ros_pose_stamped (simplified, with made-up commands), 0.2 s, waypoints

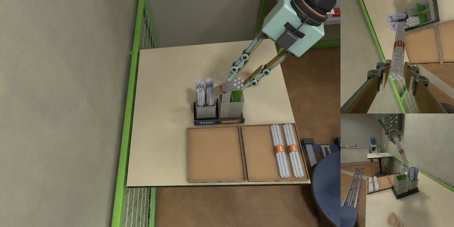R 735 -148 437, 54 11 -83, -79 42 -45, 36. Camera 856 324 1070, 13 -49 -86, -99 -2 -13
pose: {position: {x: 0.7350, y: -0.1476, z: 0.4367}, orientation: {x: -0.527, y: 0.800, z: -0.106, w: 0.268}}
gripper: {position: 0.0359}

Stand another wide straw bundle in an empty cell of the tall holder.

pose: {position: {x: 0.7414, y: -0.1981, z: 0.4581}, orientation: {x: -0.489, y: 0.818, z: -0.066, w: 0.294}}
gripper: {position: 0.0333}
